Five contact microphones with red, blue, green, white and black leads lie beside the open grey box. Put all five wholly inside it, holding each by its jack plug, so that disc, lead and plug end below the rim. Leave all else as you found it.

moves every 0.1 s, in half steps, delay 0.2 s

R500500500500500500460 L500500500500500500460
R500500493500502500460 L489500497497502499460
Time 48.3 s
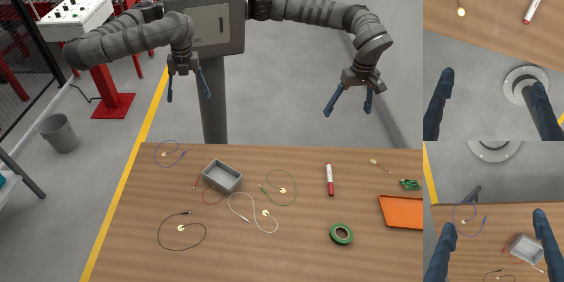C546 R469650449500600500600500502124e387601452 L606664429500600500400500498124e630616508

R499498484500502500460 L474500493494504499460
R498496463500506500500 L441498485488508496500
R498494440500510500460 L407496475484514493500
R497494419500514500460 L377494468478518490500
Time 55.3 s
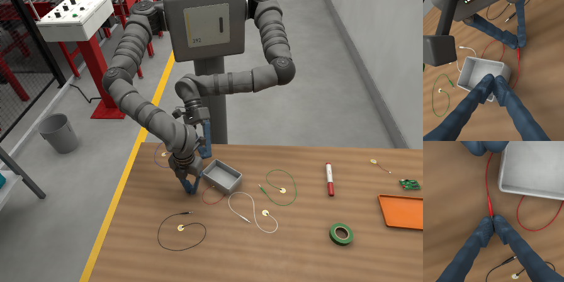C546 R468699383500600500592500461002e412625445 L488683404514571431429556543000e565634461

L572492408551516551500
L553496411543514546500
L528504428532510537500
L512512448520506525500
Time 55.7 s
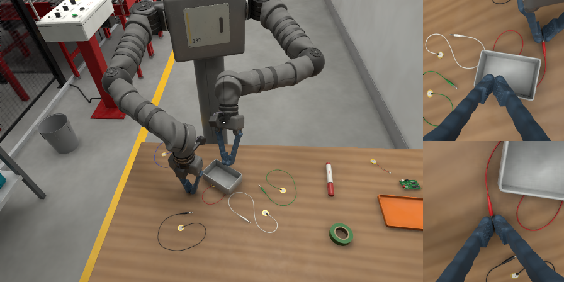C546 R468699383500600500592500460002e412625445 L503681391487589456423519561000e581632466

L499512472
L499508487
hold
hold
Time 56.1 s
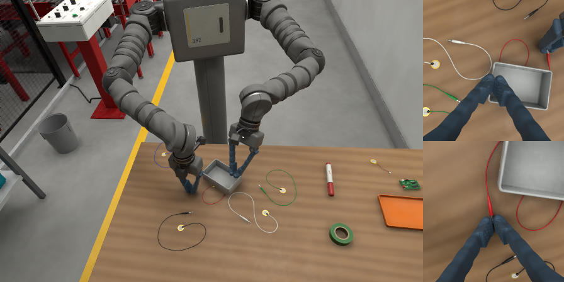C546 R468699383500600500592500460002e412625445 L505683383473591468424500565000e579633465

L500500500500500500500
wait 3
L500504500500500500522
L500508500
L500516500
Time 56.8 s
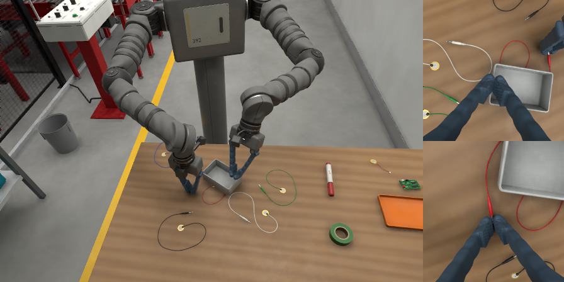C546 R468699383500600500592500460002e412625445 L505683383473591468424500565000e579634465

L500522500
L500530500
L500538500
L500544500
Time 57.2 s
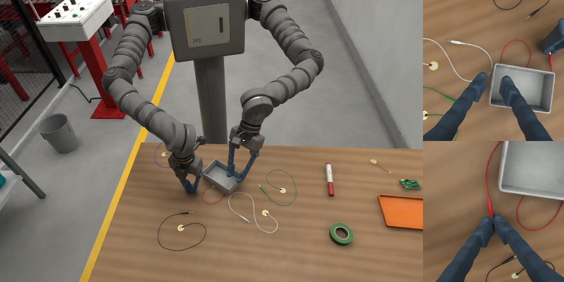C546 R468699383500600500592500460002e412625445 L505686383473591468424500565022e578635465

L500546500
L500542500
L500532500
L500520500
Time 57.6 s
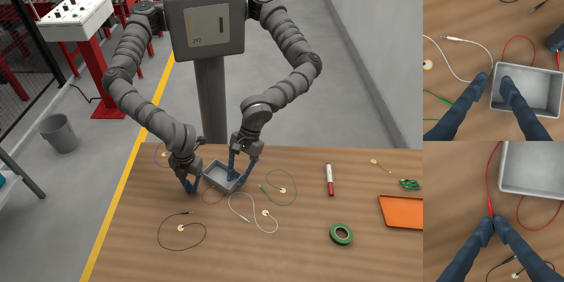C546 R468699383500600500592500460002e412625445 L505692383473591468424500565022e578638466

hold
hold
hold
hold
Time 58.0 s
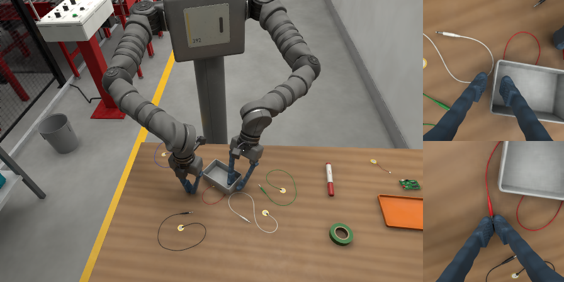C546 R468699383500600500592500460002e412625445 L505696383473591468424500565022e577640467

L500500500500500500478
hold
hold
hold
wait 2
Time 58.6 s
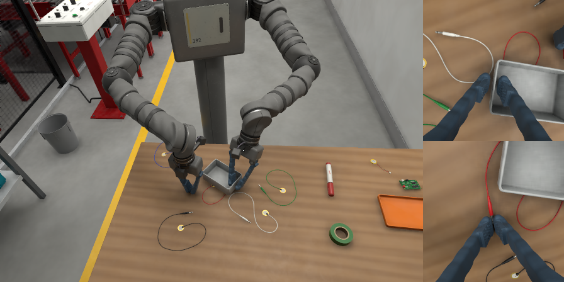C546 R468699383500600500592500460002e412625445 L505696383473591468424500565002e577640467

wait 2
L500496500
L500490500
L500478500
L500468500
L503458501
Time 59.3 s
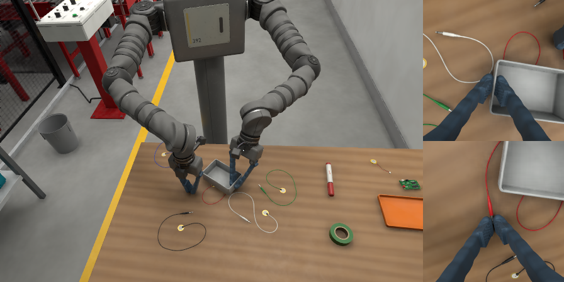C546 R468699383500600500592500460002e412625445 L505695383473591468424500565001e577640467

L508454502
L524456504
L543464509
L571476515
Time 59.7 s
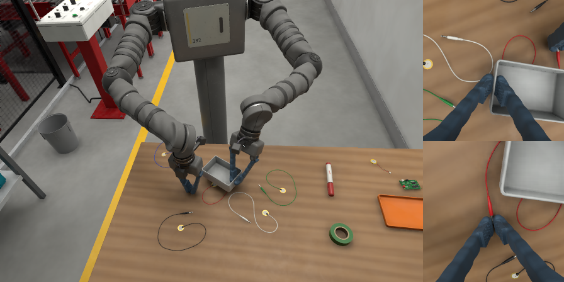C546 R468699383500600500592500460002e412625445 L506689383473591468424500565001e579636466

L597486520
L615494525
L621498528
L613500526
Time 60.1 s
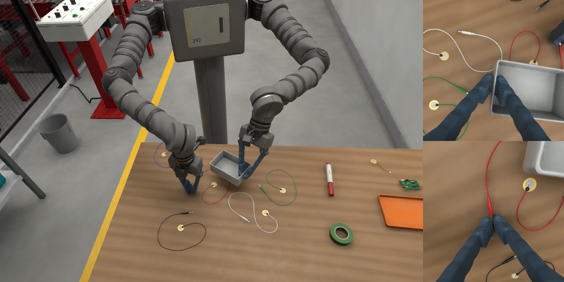C546 R468699383500600500592500460002e412625445 L517685385473591467424501565001e590635471

L596500522
L569500516
L544500510
L522500505
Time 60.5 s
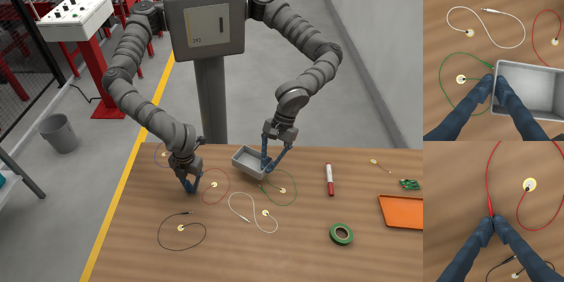C546 R468699383500600500592500461002e412625445 L535685389473591468424500565001e602635479

hold
hold
hold
R500492500
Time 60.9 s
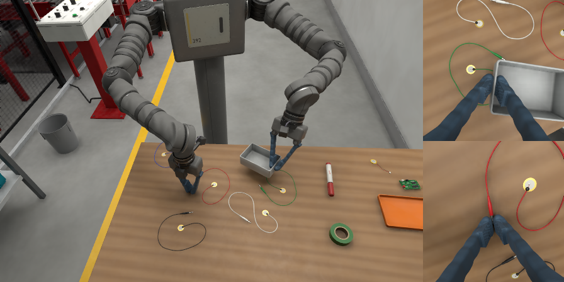C546 R468699383500600500592500460002e412625445 L539685390473591468424500565001e603635480

R500482500 L500500500
R500460500
R500438500
R500408500
R500386500500502500500e492440495
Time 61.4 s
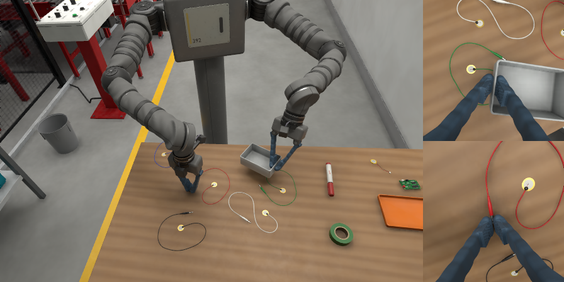C546 R468696383500600500592500460002e411622445 L539685390473591468424500565001e603635480

R500364500496510498500e483434499
R502352499491520494500
R508344497488528491500
R516342495486530490500
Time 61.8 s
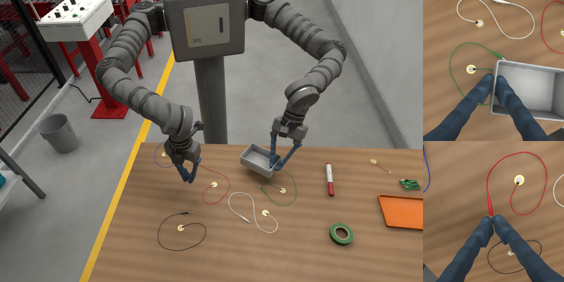C546 R468677383500600498591499458002e408612444 L539685390473591468424500565001e603635480

R522342491486530490500
R529342489486530490500
R530342488486532490500e522426505
R530342488485532488500e525428506
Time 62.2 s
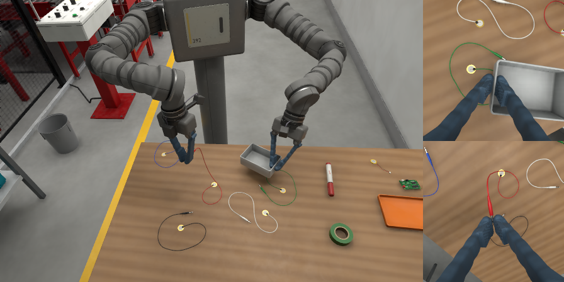C546 R470651382505599490582490444002e407599445 L539685390473591468424500565001e603635480

R525342491487532487500e524428509
R520344495487530487500
R512348500487530487500
R503356505487528487500
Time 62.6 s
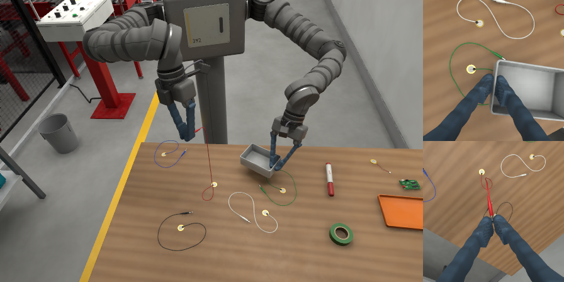C546 R474629380509598482571481433002e410590446 L539685390473591468424500565001e603635480

R498376508490524487500
R495398508491520489500
R496418509494516490500
R497426511494516490500
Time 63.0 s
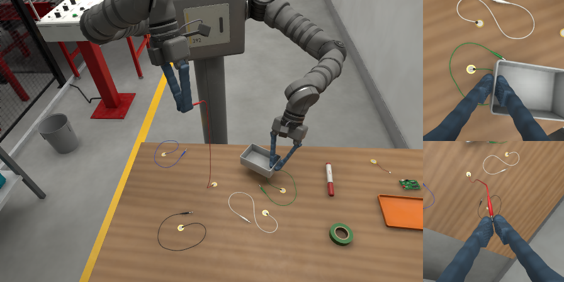C546 R475602381513595473557470423002e412576450 L539685390473591468424500565001e603635480

R501430516494516490500e496476512
R502436518492516491500
R505448520492516491500
R505462520494514490500
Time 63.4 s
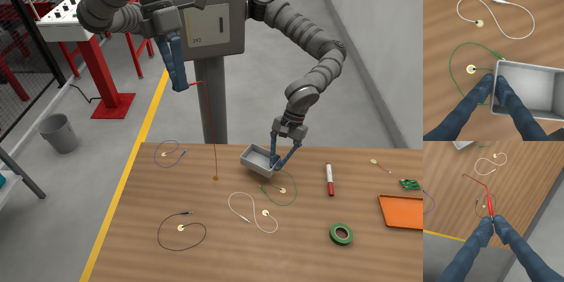C546 R475590383516593468547464419002e411571452 L539685390473591468424500565001e603635480

R507478519496510493500
R508490516
R510498515
R508500514
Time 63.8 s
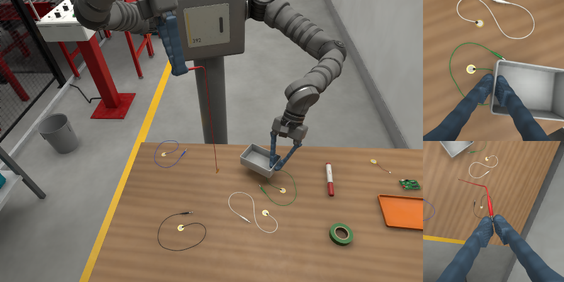C546 R476584386517591463540459418002e409570453 L539685390473591468424500565001e603635480

R508500514
R508500514
hold
R505500508
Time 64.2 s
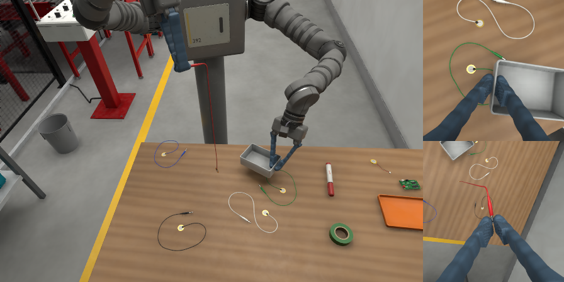C546 R477584388517591463539459417002e409570453 L539685390473591468424500565001e603635480

hold
hold
hold
hold
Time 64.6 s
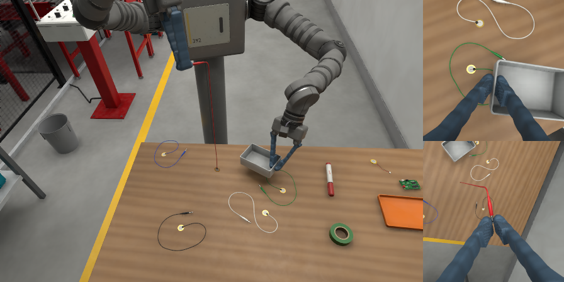C546 R478584390517591463539459417002e409570453 L539685390473591468424500565001e603635480

hold
hold
hold
hold
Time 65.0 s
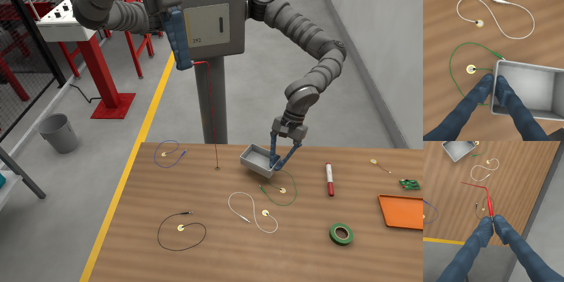C546 R478584390517591463539459417002e409570453 L539685390473591468424500565001e603635480

hold
hold
hold
hold
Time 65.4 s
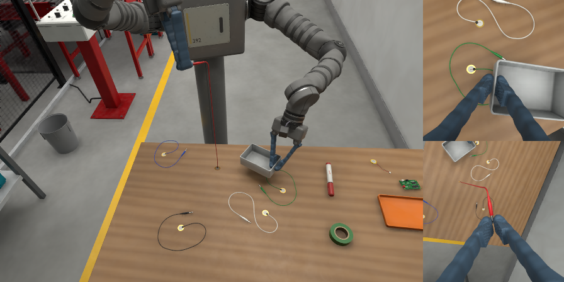C546 R478584390517591463539459417002e409570453 L539685390473591468424500565001e603635480

hold
hold
hold
hold
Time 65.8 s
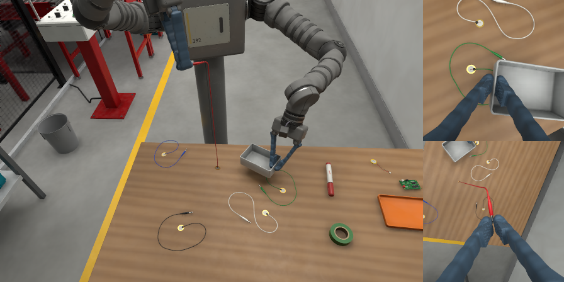C546 R478584390517591463539459417002e409570453 L539685390473591468424500565001e603635480

hold
hold
hold
hold
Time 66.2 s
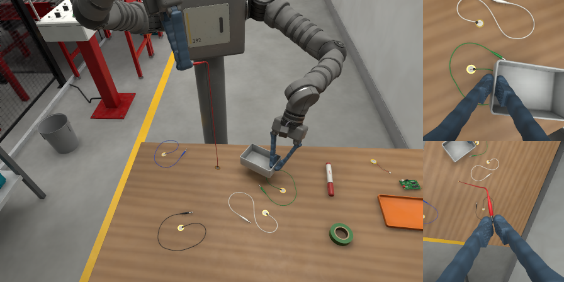C546 R478584390517591463539459417002e409570453 L539685390473591468424500565001e603635480

hold
hold
hold
hold
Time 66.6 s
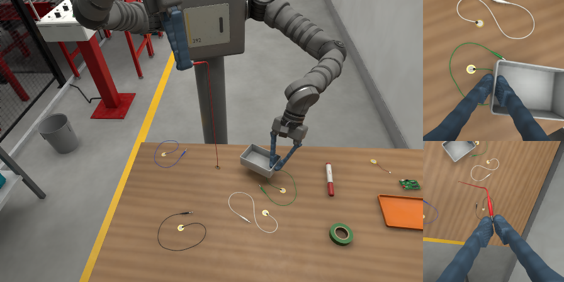C546 R478584390517591463539459417002e409570453 L539685390473591468424500565001e603635480

hold
L497500499
L489506497
L475514494
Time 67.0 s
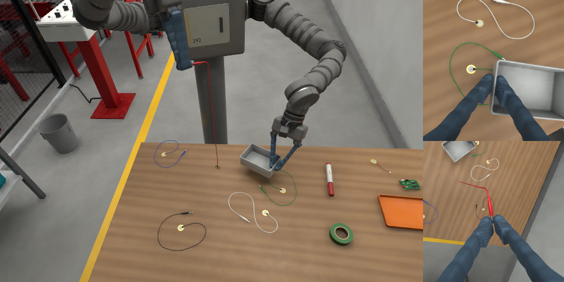C546 R478584390517591463539459417002e409570453 L539685390473591468424500565001e603635480

L453528492
L429538488
L405540484
L391536481
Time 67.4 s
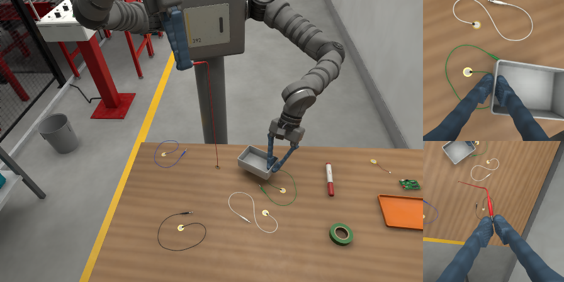C546 R478584390517591463539459417002e409570453 L536687389473591468424500565001e601636478

L389524480
L390514482
L403506485
L422504488
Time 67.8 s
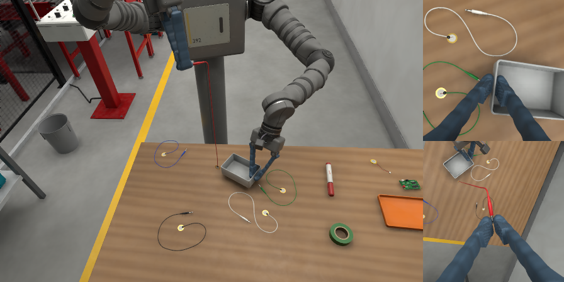C546 R478584390517591463539460417002e409570453 L517693386473591468424500565001e586640470

L446508493
L467510497
L486514500
L493514500
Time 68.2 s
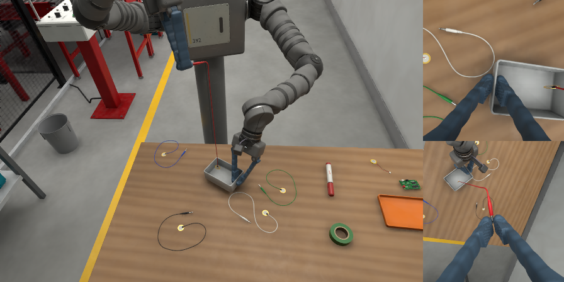C546 R478584390517591463539459417002e409570453 L505694384473591468424500565001e578640467

hold
L500506500
hold
hold
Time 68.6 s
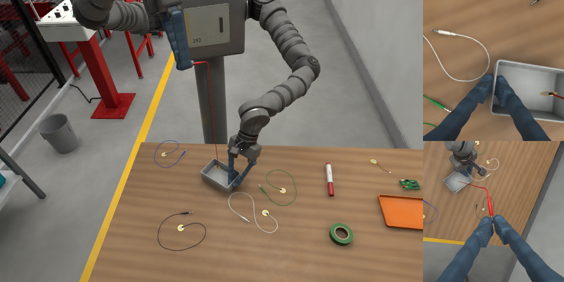C546 R478584390517591463539459417002e409570453 L504696384473591468424500565001e577641467

hold
L502502499500500500510
L502502499500500500508
hold
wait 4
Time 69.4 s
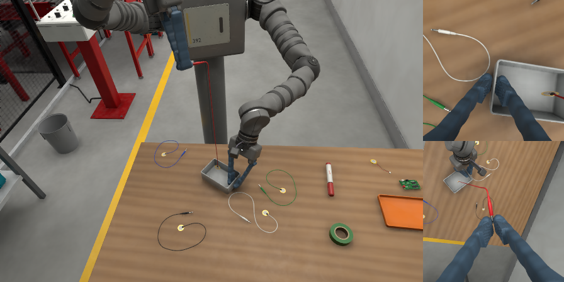C546 R478584390517591463539459417002e409570453 L504697384473591468424500565014e577641467

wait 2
L500498500
L500494500
L501484502
L502472503
L505456504
L509440504500502500500
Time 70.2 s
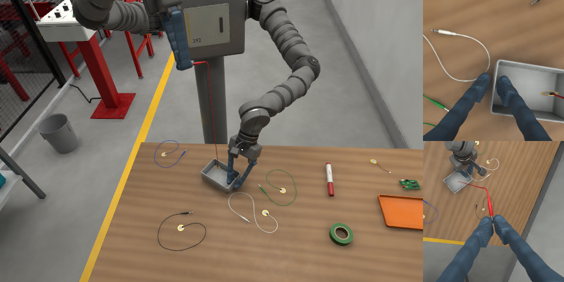C546 R478584390517591463539459417002e409570453 L504695384473591468424500565014e578641467

L521426499499510503500
L536418489498520504500
L560426475497536507500
L582440461496546509500
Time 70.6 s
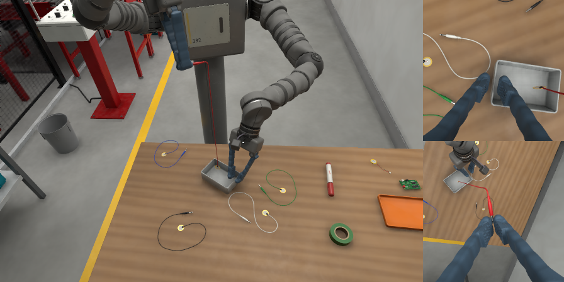C546 R478584390517591463539459417002e409570453 L506686384471590468426500567014e581636467

L597458451493552511500
L600470452491552512500
L581480459491542512500
L557488471492530510500
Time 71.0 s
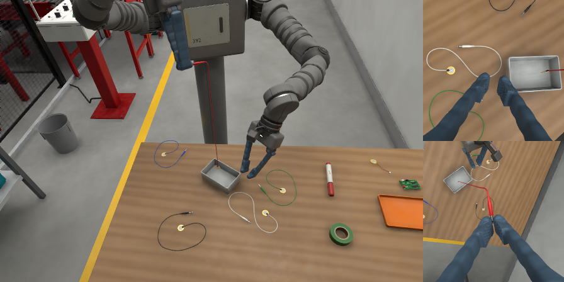C546 R478584390517591463539459417002e409570453 L519676378460588475445499583014e585632467

L532494483
L515498493497508502500
hold
hold
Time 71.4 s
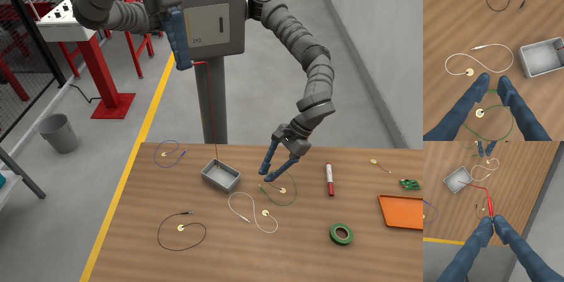C546 R478584390517591463539459417002e409570453 L528674374451585479459499591014e584632467

hold
R510516496
R518532496
R520552497502504499500
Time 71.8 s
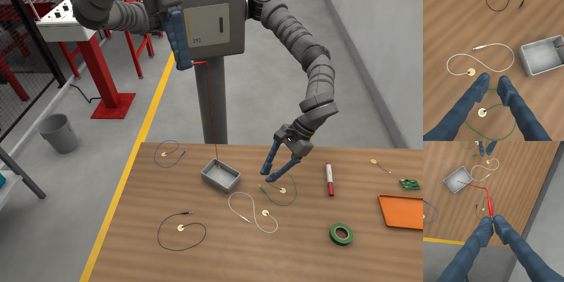C546 R478584390517591463539459417002e409570453 L529674374451584479460500592014e584632467

R515562509504508500500
R522566538506510499500
R522566566508510497500e480546487
R478566578508510497500
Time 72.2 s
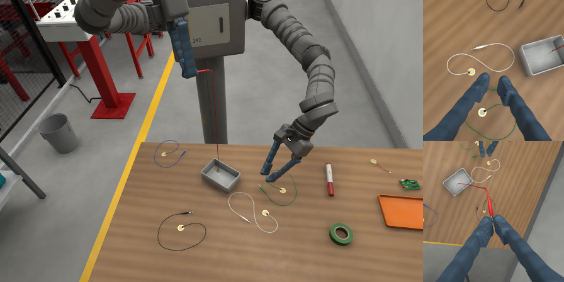C546 R481592390517592464537460416002e408575451 L529674374451585479460500592014e584632467

R418564570508512497500
R382564526509512499500
R391564481509512499500
R442564425509512499500
